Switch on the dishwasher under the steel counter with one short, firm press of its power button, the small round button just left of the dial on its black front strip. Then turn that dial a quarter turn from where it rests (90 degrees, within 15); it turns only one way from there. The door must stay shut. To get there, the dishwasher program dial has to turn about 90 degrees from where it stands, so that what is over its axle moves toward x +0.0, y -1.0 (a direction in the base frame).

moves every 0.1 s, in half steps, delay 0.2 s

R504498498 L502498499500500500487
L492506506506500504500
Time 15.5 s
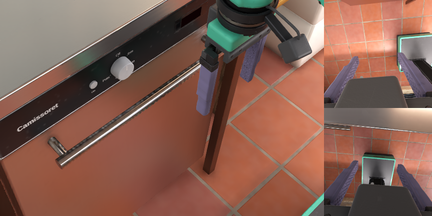C554 R576626448500600500574500567080e647578458 L526635360500600500574500567080e575578303

R503498501 L474520515515500509473
L458532524521500515500
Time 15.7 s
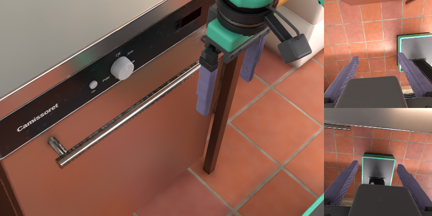C554 R576626448500600500574500567080e647578458 L526635360500600500574500567068e575578303

L446540531527500519487
L438544534531502522500
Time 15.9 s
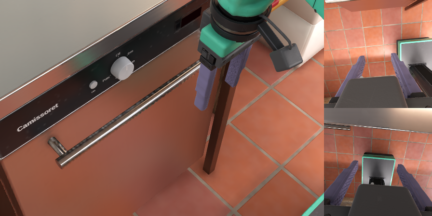C554 R576626448500600500574500567080e647578458 L522638362496600507574498567053e575578303

L438542534533502523487
L441540531533502523500
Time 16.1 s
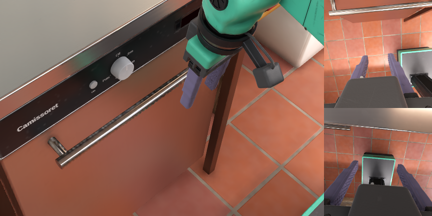C554 R576626448500600500574500567080e647578458 L516642366490598517574496567040e575579302

L444536527532500526486
L448534526532500526500
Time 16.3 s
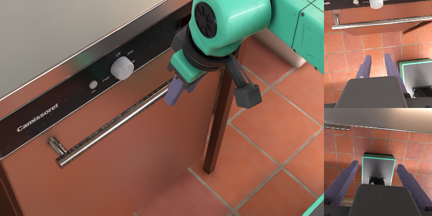C554 R576626448500600500574500567080e647578458 L509647369483594528575494566027e574581302

L452532524532502526487
L455530523530502526500
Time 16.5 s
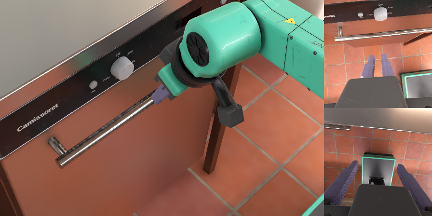C554 R576626448500600500574500567080e647578458 L503651372475589539576493565013e574582301

L459528521530500526500
L464526517530500526500
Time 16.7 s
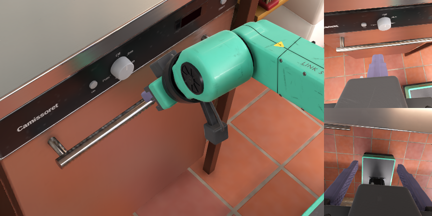C554 R576626448500600500574500567080e647578458 L498655375468581549577492563000e574584301

L467524514530498526500
L471522514530498526500
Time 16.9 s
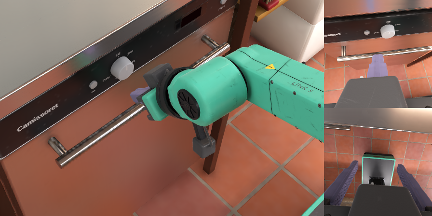C554 R576626448500600500574500567080e647578458 L494658377461572557578493562000e573585302

Re497504499 L475520512530498526500e477516518
L478516509528498527500
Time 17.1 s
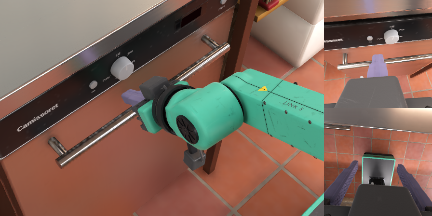C554 R576626448500600500574500567080e647578458 L490661379455562564578493562000e572587302

L482516503527496528500
L486512503527494528500
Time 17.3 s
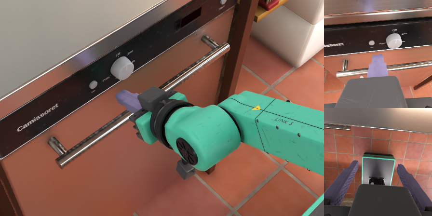C554 R576626448500600500574500567080e647578458 L487663380449550570579494561000e569589304

L492512501527494528500
L496510500527492528500
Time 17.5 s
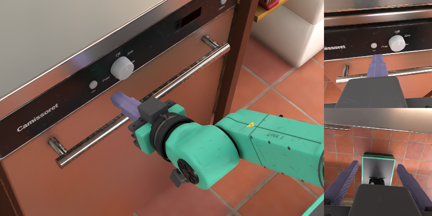C554 R576626448500600500574500567080e647578458 L485665381444538574578495562000e567593305

L500508500527492528500
L504504498523492525500
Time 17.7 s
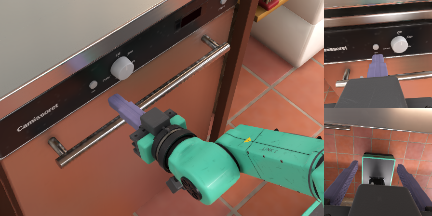C554 R576626448500600500574500567080e647578458 L484667381438521576577497564000e565600307

L506502498520494522500
L506500498513494516500
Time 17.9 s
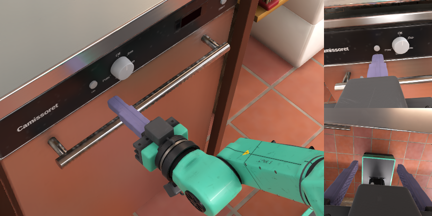C554 R576626448500600500574500567080e647578458 L484668381435512575576499565000e564603308

hold
hold
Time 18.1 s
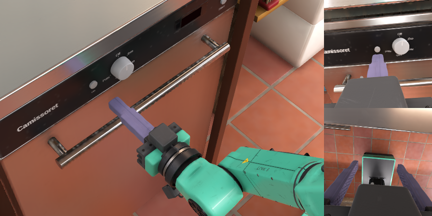C554 R576626448500600500574500567080e647578458 L485668381433502575575500567000e563607310

hold
hold
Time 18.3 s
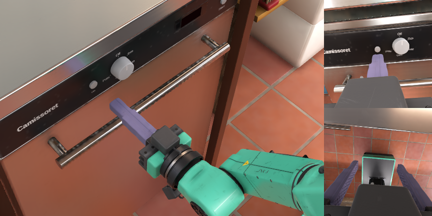C554 R576626448500600500574500567080e647578458 L485668381432500574574500568000e563609310

hold
L503496501
L503494501
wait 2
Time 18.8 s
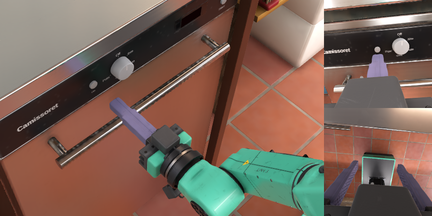C554 R576626448500600500574500567080e647578458 L485668381432500574574500568000e563609310

L499498503
L485500517500502500500
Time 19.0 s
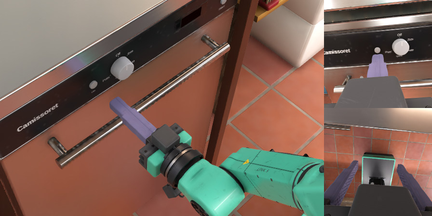C554 R576626448500600500574500567080e647578458 L485668381432500574574500568000e563609310

L471502534
L465502536
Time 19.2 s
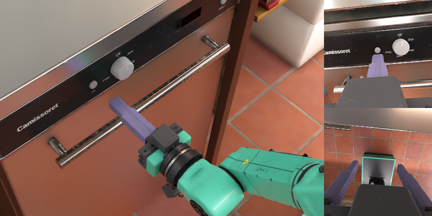C554 R576626448500600500574500567080e647578458 L483668382433500574574500567000e563610311

L472498531500500500500
L482498520
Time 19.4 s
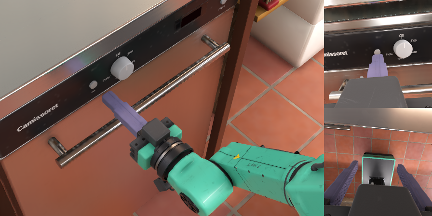C554 R576626448500600500574500567080e647578458 L480668386433500575575500567000e562612312

L492496512
L496496506
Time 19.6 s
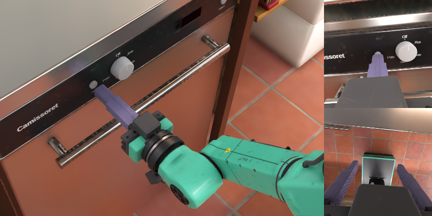C554 R576626448500600500574500567080e647578458 L477669389433500575575500567000e562616315

L498496505
L498498505
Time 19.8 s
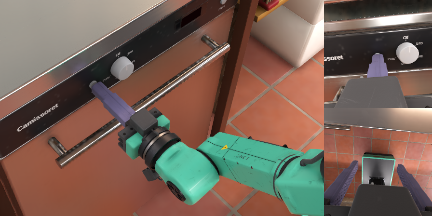C554 R576626448500600500574500567080e647578458 L476668390433500575575500567000e561616315

L498498505
L500498504
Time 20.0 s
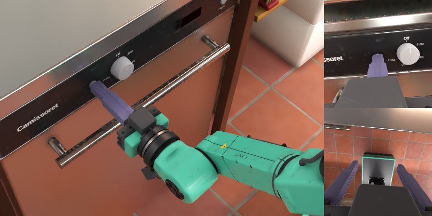C554 R576626448500600500574500567080e647578458 L476668390433500575575500567000e561616316

R502500499 L498498505
L499498503
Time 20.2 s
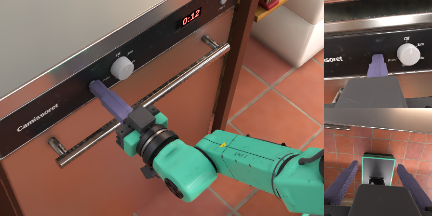C554 R576626448500600500574500567080e647578458 L475668391433500574574500567000e561617316

L502498499
L511498489
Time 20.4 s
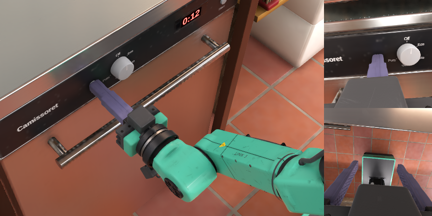C554 R576626448500600500574500567080e647578458 L475668391433500574574500567000e561617316

L524498479500500500528
L538496478
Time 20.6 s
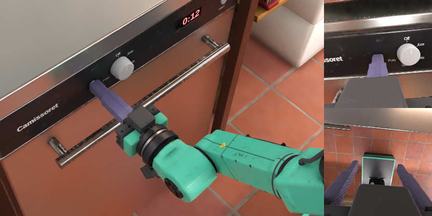C554 R576626448500600500574500567080e647578458 L476668390433500575575500567000e561617316

L548492485500500500540
L553492508500500500540
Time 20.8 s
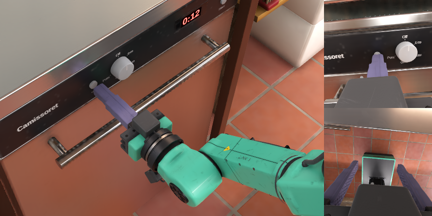C554 R576627448500600500574500567080e647579458 L478668388433500574574500567000e562615314

L555492529501500502520
L548492539
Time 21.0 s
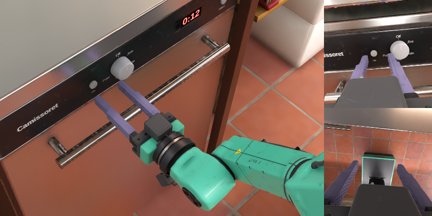C554 R576626448500600500574500567080e647578458 L485668387433500574574500567055e563611311

L534492536500502500500
L520494522
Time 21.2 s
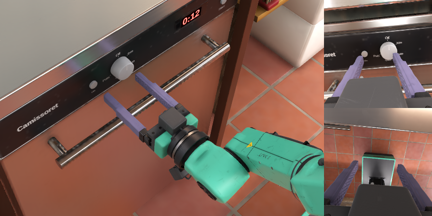C554 R576626448500600500574500567080e647578458 L489667390433500574574500567060e563610311

hold
hold
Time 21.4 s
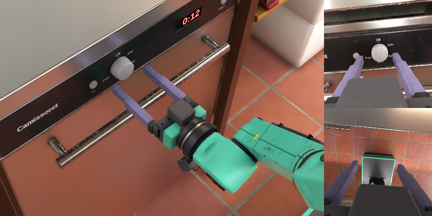C554 R576627448500600500574500567080e647578458 L492667394433500575575500567060e563610311

hold
hold
L493498509500498500500
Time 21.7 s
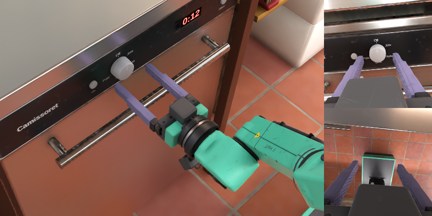C554 R576626448500600500574500567080e647578458 L492667394434500575575500566060e563610311

L484498519500498500494
L479498524
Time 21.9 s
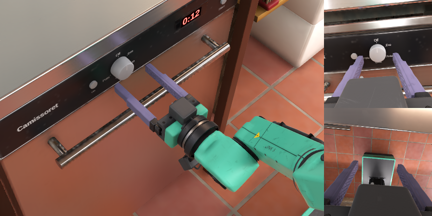C554 R576626448500600500574500567080e647578458 L492667395433500574574500567060e563610311

L481498523500500500490
L489498515
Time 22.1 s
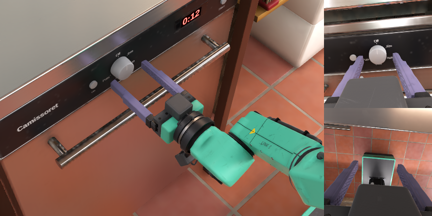C554 R576626448500600500574500567080e647578458 L490667397433500574574500567055e562612312

L495496509
hold
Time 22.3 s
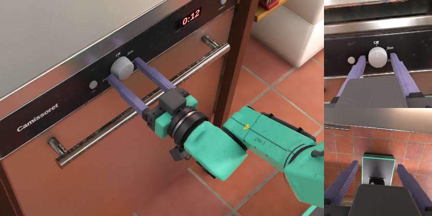C554 R576627448500600500574500567080e647578458 L488667399433500574574500567050e562614314

hold
hold
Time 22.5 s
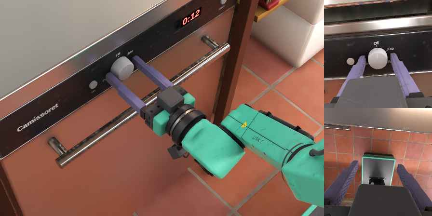C554 R576626448500600500574500567080e647578458 L487667400433500574574500567050e562614314

L502498499501500502460
L502498499501500502460
L503498501500500500460
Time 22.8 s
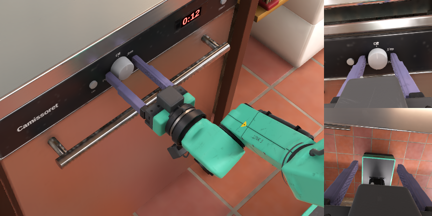C554 R576626448500600500574500567080e647578458 L487667400433500574574500567050e562614314

L503498501500500500490
L503498501491500510490
